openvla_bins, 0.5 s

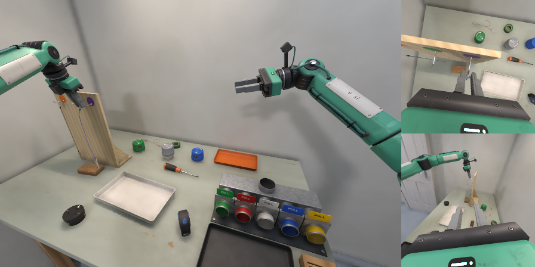R 129 -159 542, -97 12 22, 8 -70 71, 30. L -513 -125 682, 5 66 75, 95 20 -24, 13. Base. Head 4 27. Camera 577, 0 -89 -46

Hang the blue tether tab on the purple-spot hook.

128 128 128 128 128 128 69 130 132 138 139 132 124 0 128 128 128 128 128
